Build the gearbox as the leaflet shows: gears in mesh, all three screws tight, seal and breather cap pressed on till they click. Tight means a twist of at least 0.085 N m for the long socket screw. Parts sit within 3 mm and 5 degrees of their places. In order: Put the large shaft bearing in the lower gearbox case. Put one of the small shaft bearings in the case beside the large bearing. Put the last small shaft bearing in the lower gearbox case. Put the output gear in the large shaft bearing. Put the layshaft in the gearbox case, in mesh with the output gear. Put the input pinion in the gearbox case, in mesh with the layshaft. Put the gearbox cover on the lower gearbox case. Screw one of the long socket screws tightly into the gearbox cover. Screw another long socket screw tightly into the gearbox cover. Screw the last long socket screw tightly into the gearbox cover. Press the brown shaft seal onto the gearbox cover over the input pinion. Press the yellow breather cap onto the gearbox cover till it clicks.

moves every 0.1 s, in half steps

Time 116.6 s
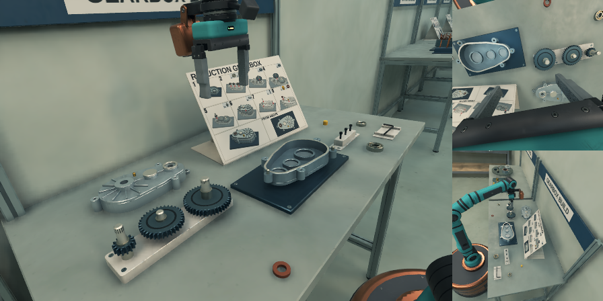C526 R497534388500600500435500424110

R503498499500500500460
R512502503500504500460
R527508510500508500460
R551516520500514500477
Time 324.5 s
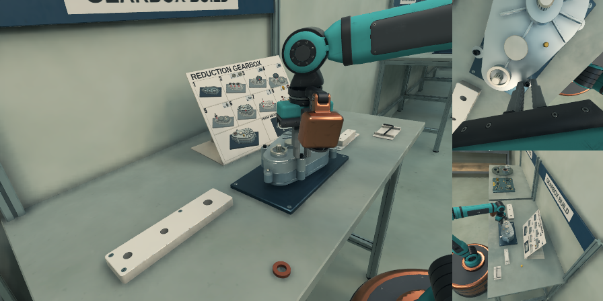C526 R538576390500600500598500518015

R501498498500380500500
R503498499500422500500
hold
hold
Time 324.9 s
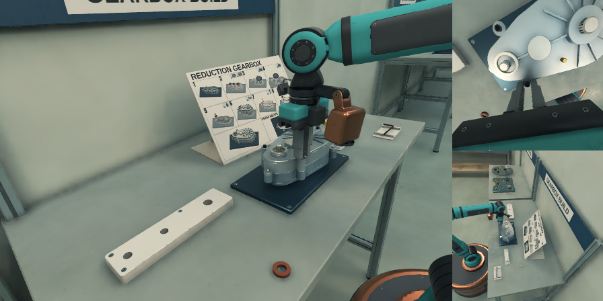C526 R538576390500600500582500557015

hold
R501498498
R501498498500500500485
hold
hold
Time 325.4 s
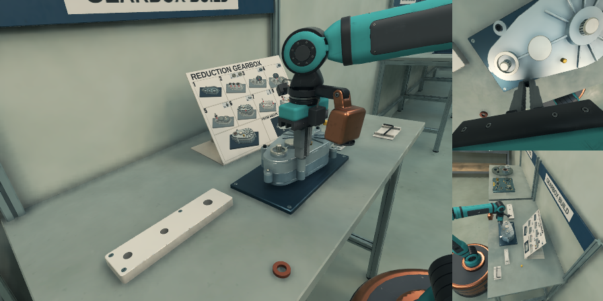C526 R538576390500600500581500558009

hold
hold
R501498498502528501500
R501498498502572501500
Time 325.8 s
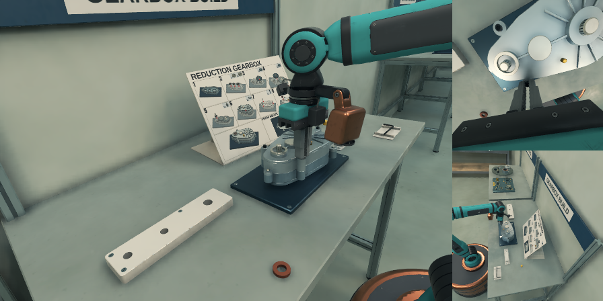C526 R538576390500600500583500556008

R501498498500612500500
R501498498500636500500
R501498498500644500500
R501498498500648500500
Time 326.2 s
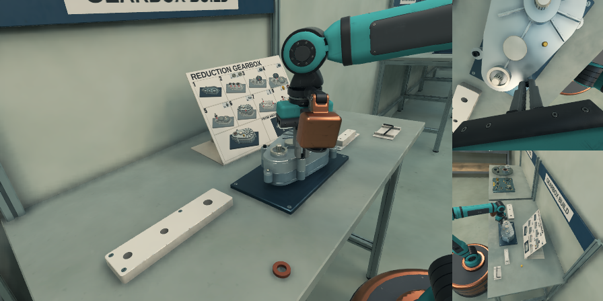C526 R538576390500600500600500495008

R503498499500648500500
R503498499500650500500
R504498498502650501500
R504498498502650501500
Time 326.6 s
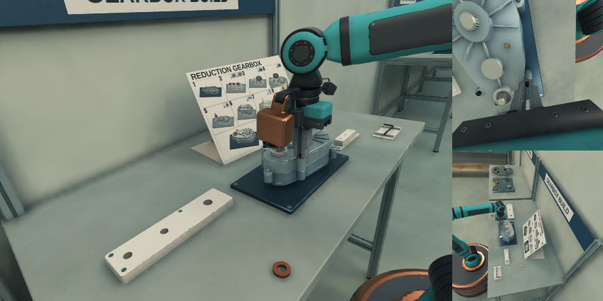C526 R537576390500600500566500425008

R504498498502648501500
R504498498500648500500
R504498498500650500500
R505498496500650500500
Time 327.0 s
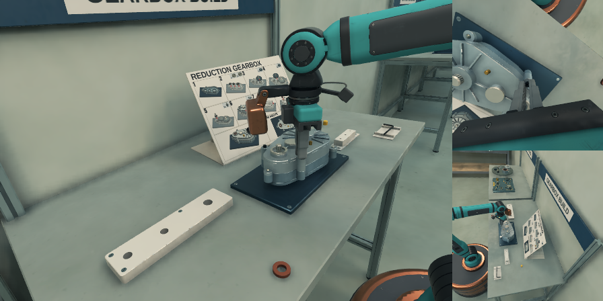C526 R537576390500600500492500400008

R505498496500650500500
R505498496500650500500
R505498496500650500500
R503498495500648500500
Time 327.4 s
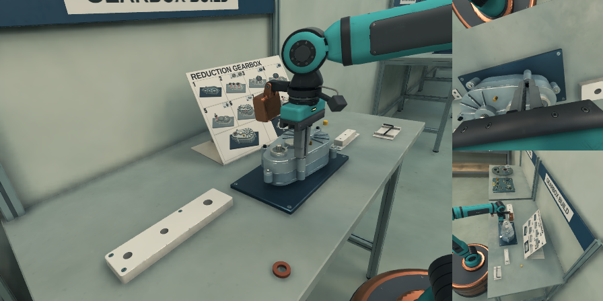C526 R538576390500600501422500437008

R503498495498648499500
R503498495498648499500
R503498495497650501500
R503498495497650501500
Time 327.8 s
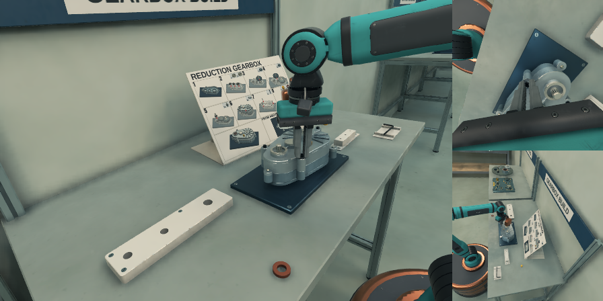C526 R538576390500600501401500512008

R502498494497650501500
R502498494498650499500
R502498494498648499500
R502498494498648499500
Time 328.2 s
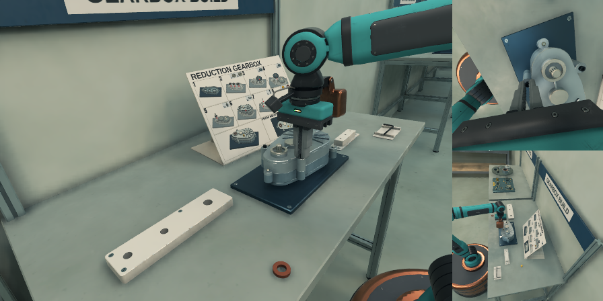C526 R538576390500600501441499580008

R500498496499620502500
R500498496499578502500
hold
hold
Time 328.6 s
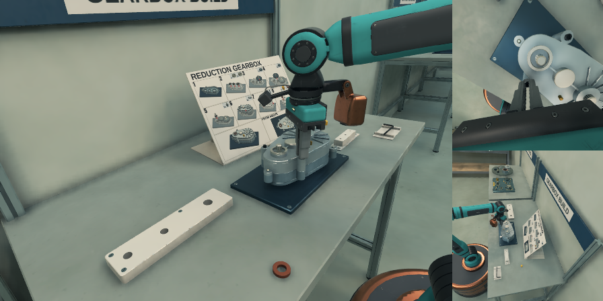C526 R538577390500600501489499599008

hold
hold
R501498498500500500500
hold
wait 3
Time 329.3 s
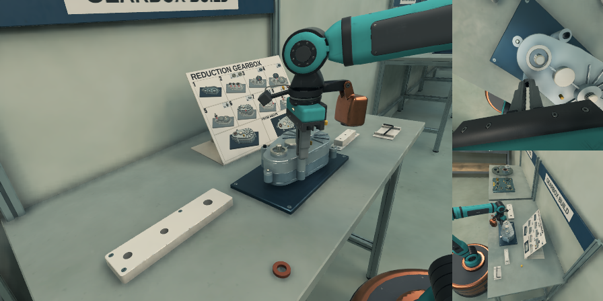C526 R538577390500600501491499600008

R501498498500500500500
hold
hold
hold
R501498498500500500515
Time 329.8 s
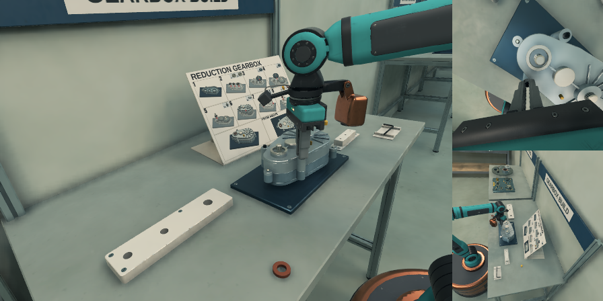C526 R538577390500600501491499600008

R501498498500500500507
hold
hold
R501498498500488500500
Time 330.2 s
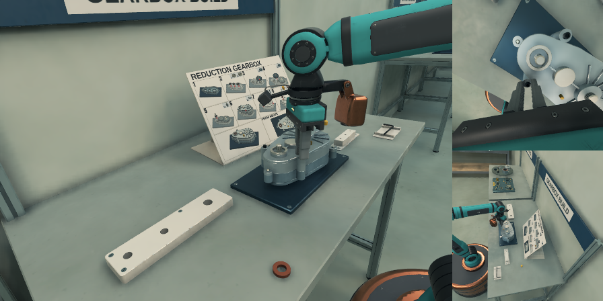C526 R538577390500600501491499600015

R501498498500452500500
R500498496498414499500
R502498497498382499500
R501498498500364500500
